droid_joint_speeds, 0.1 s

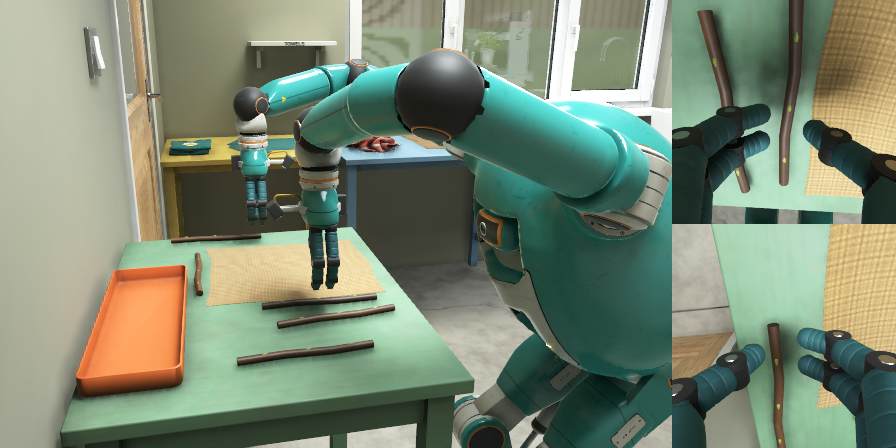R joints 134 84 -102 96 -71 81 127, 544 -318 854, 0 3 -100, 2 100 3, 24, tips 0 -23 144, 12 18 146, -12 18 146. L joints 143 49 -100 104 -68 75 -11, 468 34 852, 0 3 -100, 0 -100 -3, 24, tips 0 23 145, 12 -18 146, -12 -18 146. Torso joints 322. Base. Camera 623 912 1220, -19 -93 -30, -98 20 0

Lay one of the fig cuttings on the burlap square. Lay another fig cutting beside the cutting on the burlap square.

[-0.14, -0.24, 0.03, -0.48, 0.03, -0.02, -0.25, 0.81, 0.000, 0.009, -0.005, 0.000, 0.000, 0.000, 0.000, 0.000, 0.000, -0.17, -0.07, -0.07, 0.04, -0.20, -0.16, 0.05, 0.81, 0.000, -0.015, -0.006, 0.000, 0.000, 0.000, 0.000, 0.000, 0.000, 0.000, 0.000, 0.000, 0.00]
